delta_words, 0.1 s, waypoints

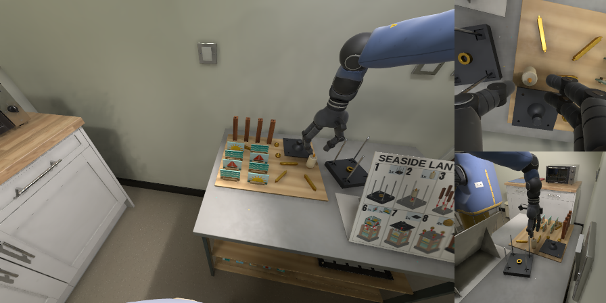R 370 477 547, 0 100 -1, -100 0 6, 47, tips 0 -36 177, 15 34 178, -15 34 178. Base. Camera 611, 0 68 74, 100 0 0

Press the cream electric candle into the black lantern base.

R left 1 tipaway 0 open 1t500499500i500500500m500500500 B500500500
